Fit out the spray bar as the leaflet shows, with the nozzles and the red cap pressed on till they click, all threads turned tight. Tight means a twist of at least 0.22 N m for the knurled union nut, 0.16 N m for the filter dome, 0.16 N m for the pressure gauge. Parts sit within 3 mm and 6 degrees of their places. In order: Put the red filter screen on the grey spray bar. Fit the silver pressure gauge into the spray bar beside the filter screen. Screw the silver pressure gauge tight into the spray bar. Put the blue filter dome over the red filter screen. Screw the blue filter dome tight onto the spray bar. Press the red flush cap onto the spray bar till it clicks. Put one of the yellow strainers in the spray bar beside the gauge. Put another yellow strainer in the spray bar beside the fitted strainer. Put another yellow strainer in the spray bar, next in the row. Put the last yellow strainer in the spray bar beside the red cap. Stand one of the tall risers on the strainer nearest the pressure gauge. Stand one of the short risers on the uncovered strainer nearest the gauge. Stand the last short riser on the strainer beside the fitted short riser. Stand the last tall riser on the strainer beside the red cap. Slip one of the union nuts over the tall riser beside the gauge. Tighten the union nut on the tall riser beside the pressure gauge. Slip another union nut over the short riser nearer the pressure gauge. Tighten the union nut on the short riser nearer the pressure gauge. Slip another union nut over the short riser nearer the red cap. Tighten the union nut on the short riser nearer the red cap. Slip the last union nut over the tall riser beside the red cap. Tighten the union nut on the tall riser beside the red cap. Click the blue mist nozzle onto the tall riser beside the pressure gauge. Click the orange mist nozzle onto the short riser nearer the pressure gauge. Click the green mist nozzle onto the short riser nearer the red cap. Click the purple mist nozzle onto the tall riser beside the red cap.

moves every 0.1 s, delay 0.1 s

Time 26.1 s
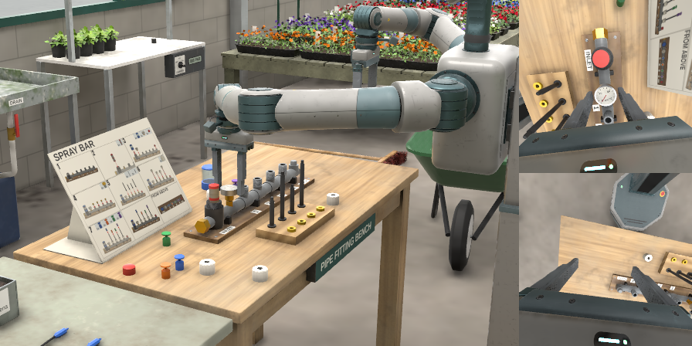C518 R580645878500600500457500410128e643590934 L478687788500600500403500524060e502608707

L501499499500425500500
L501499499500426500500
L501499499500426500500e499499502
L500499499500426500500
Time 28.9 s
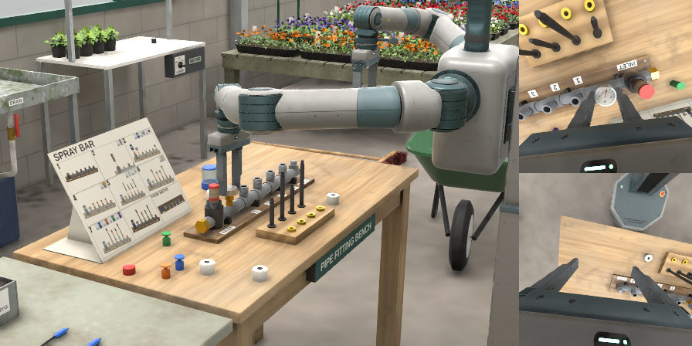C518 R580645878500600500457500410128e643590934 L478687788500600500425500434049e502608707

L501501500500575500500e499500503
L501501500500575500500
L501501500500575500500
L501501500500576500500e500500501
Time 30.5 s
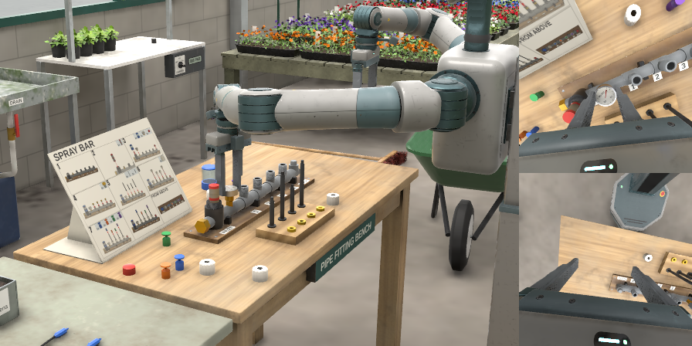C518 R580645878500600500457500410128e643590934 L478687788500600500577500564048e502609707

hold
hold
hold
L501502499500501500512
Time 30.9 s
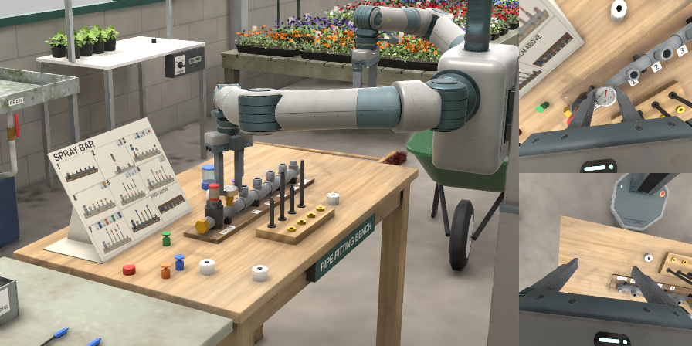C518 R580645878500600500457500410128e643590934 L478687788500600500582500557048e502609707

hold
L501501499
hold
L501498499501498500500
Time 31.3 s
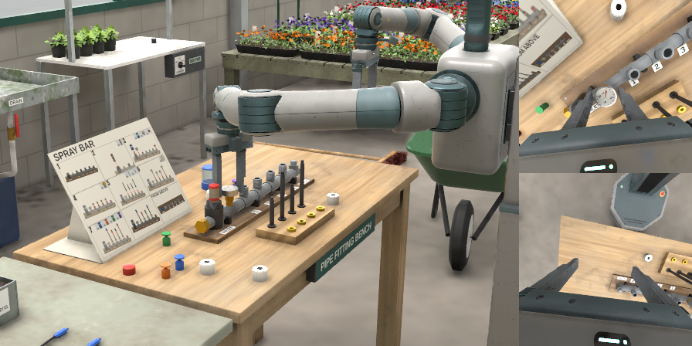C518 R580645878500600500457500410128e643590934 L478688788500600500582500557060e502609707

L501497499501487500500e499496502
L501497499500471500500
L501498500500453500500
L501499500500440500500
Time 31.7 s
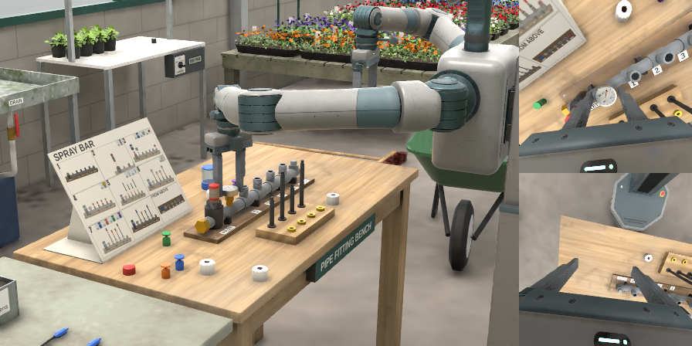C518 R580645878500600500457500410128e643590934 L478687788500600500571500571060e502608707

L501499499500431500500e500502501
L501499499500428500500
L501499499500426500500e500500501
L501499499500426500500
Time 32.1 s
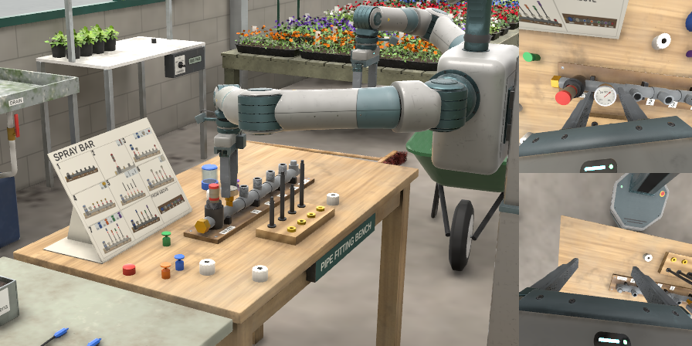C518 R580645878500600500457500410128e643590934 L478687788500600500503500600060e502608707

L500499499500425500500e499498503
L501499499500425500500
L501499499500425500500
L501499499500426500500
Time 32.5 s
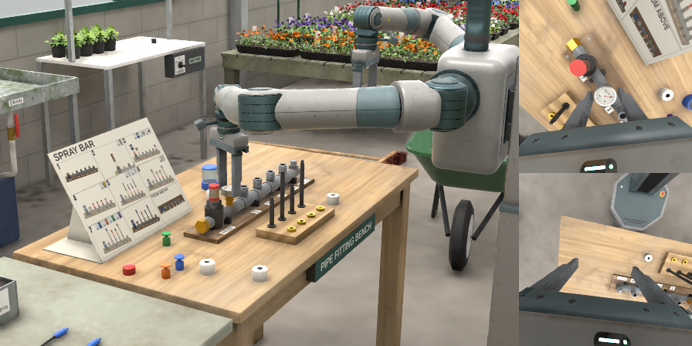C518 R580645878500600500457500410128e643590934 L478687788500600500421500561060e502608707

L501499499500426500500e499500503
L501499499500426500500
L501499500500425500500
L501499500500425500500e499499503
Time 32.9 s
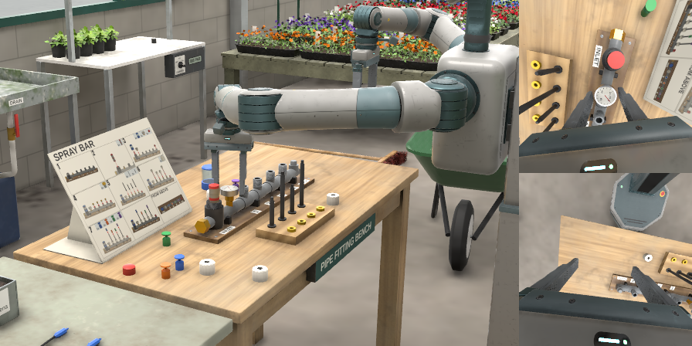C518 R580645878500600500457500410128e643590934 L478687788500600500402500482060e502608707

L501499499500425500500
L500499499500426500500
L501499499501426500500
L501499499501426500500e499500502
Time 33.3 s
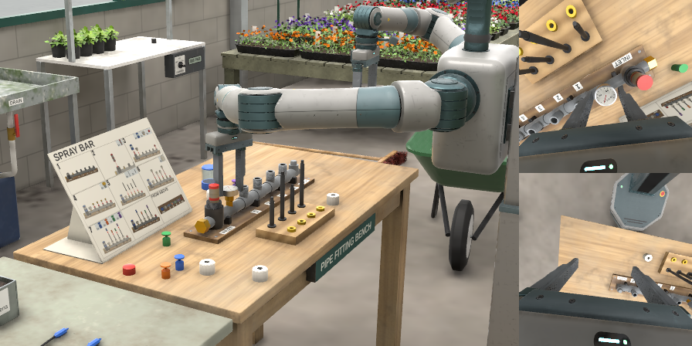C518 R580645878500600500457500410128e643590934 L478687788500600500439500421060e502608707

L501499499501425500500
L500499499500425500500
L501499499500426500500
L501499499500433500500e499500503
